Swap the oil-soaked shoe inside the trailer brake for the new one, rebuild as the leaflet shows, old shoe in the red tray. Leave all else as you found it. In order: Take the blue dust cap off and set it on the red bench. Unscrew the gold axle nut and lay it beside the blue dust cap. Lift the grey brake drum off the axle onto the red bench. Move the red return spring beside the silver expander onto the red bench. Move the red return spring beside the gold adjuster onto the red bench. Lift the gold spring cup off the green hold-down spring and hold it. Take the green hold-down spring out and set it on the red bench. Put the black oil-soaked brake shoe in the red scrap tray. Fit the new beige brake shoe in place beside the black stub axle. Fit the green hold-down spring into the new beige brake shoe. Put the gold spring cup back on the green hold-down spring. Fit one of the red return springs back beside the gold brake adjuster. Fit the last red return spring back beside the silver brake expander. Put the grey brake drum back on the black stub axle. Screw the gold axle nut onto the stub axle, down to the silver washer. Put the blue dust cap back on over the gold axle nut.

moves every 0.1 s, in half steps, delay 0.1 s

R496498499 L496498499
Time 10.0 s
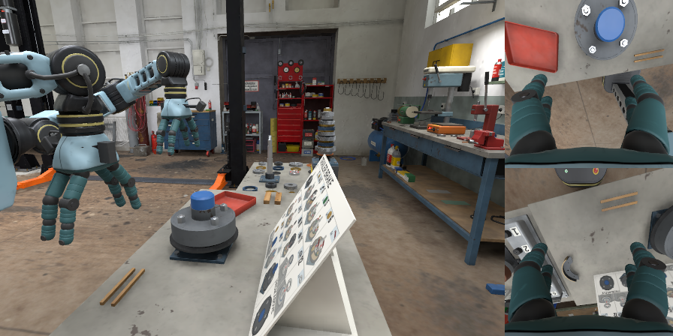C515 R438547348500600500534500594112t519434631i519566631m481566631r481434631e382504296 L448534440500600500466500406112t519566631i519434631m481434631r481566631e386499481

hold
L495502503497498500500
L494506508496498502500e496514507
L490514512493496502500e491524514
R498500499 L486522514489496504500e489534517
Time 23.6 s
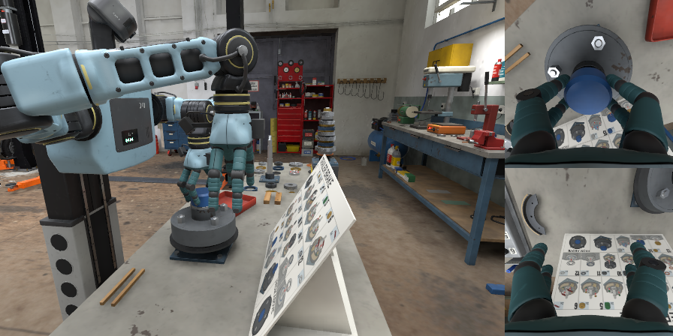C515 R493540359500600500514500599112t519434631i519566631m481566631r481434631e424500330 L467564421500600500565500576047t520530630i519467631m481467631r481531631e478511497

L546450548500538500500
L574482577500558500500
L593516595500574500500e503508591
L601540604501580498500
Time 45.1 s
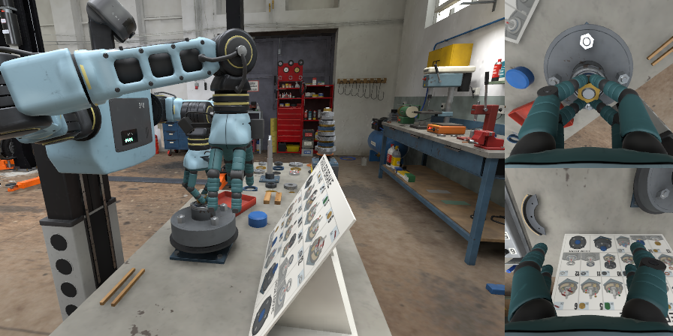C515 R493540359500600500514500599112t519434631i519566631m481566631r481434631e424500330 L467566421500600500421499438001t520508631i519491631m481490630r481508631e478512497

Lt500505500i500495500m500495500r500504500
Lt499512500i500488500m500487501r500512500
Lt499513500i500487500m500486501r500514500
Lt499509500m500492500r500514499
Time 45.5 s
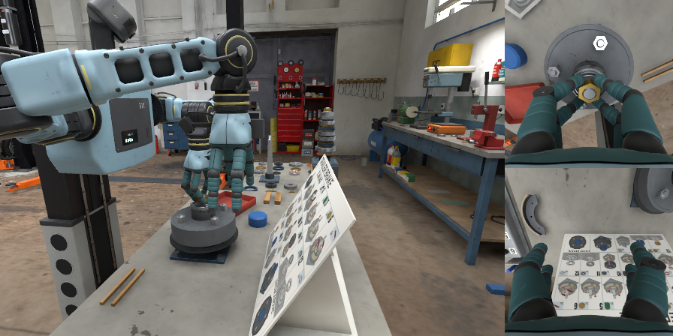C515 R493540359500600500514500599112t519434631i519566631m481566631r481434631e424500330 L467566421500600500437499422016t519516631i519484631m481483631r481515631e478513497

Lt500502500i500497499m500499500r500506499
L497498503501508498500i500501500r500499500
L497498503501546498500
L497498503500592500500
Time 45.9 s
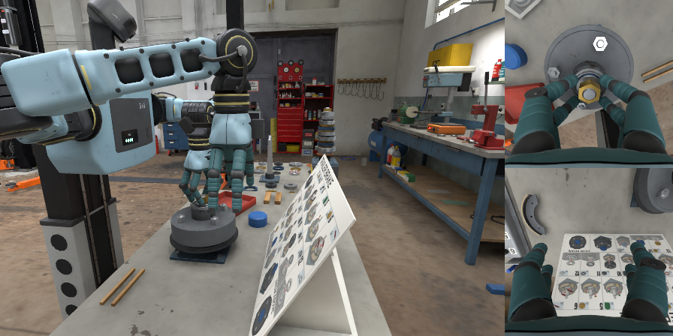C515 R493540359500600500514500599112t519434631i519566631m481566631r481434631e424500330 L467566421500600500436500423027t519521631i519478631m481478631r481523631e478513497

L499500502500630500500e500496500
L499500502500648500500
L499500502498654499500
L497498503500656500500
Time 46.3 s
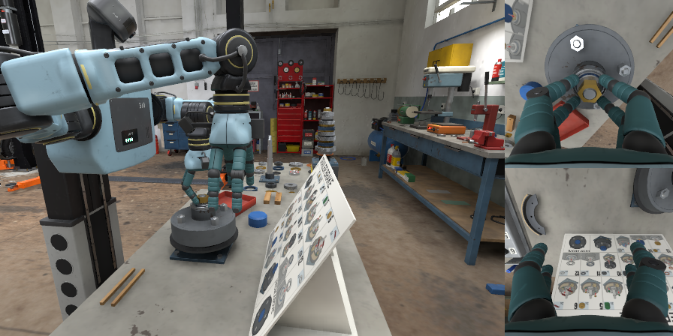C515 R493540359500600500514500599112t519434631i519566631m481566631r481434631e424500330 L467566421500600500403500477026t519521631i519479631m481479631r481521631e478512496

L497498503500656500500
L497498503500656500500e500496497
L499500502500656500500
L499500502500656500500
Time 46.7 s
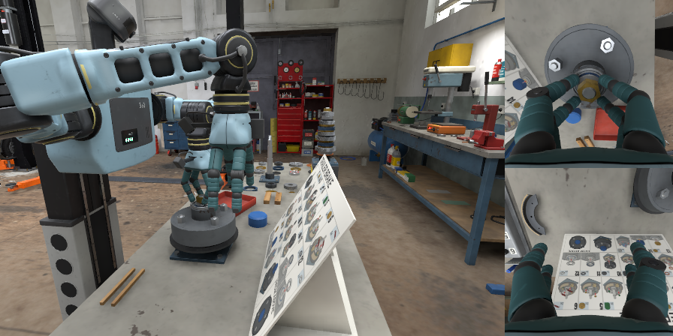C515 R493540359500600500514500599112t519434631i519566631m481566631r481434631e424500330 L467566421500600500418500557026t519521631i519479631m481479631r481521631e478512496

L499500502500658500500
L497498503500658500500e500496497
L497498503500658500500
L497498503500656500500
